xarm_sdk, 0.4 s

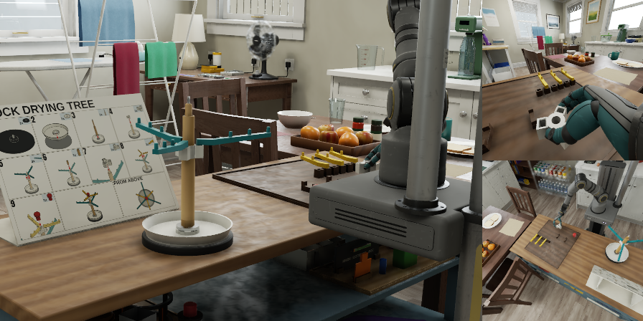R 381 -302 82, 58 41 -70, 58 -81 0, 38, tips 13 12 104, 18 62 105, 3 63 105. Base. Camera -729 1270 495, 69 -69 -21, -70 -71 2
arm.set_servo_cartesian([381.3, -302.2, 81.6, 179.9, -45.2, 35.6])
arm.set_gripper_position(406)
arm.move_thumb(13.1, 11.6, 104.3)
arm.move_index(17.7, 62.4, 105.2)
arm.move_middle(3.0, 63.0, 105.0)
base.move(0.0, 0.0, 0.0)

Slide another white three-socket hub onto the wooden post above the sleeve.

arm.set_servo_cartesian([440.1, -219.1, 102.6, 178.8, -45.3, 36.1])
arm.set_gripper_position(254)
arm.move_thumb(14.0, 28.8, 101.4)
arm.move_index(17.4, 51.1, 103.0)
arm.move_middle(3.2, 55.9, 103.3)
base.move(0.0, 0.2, 0.0)
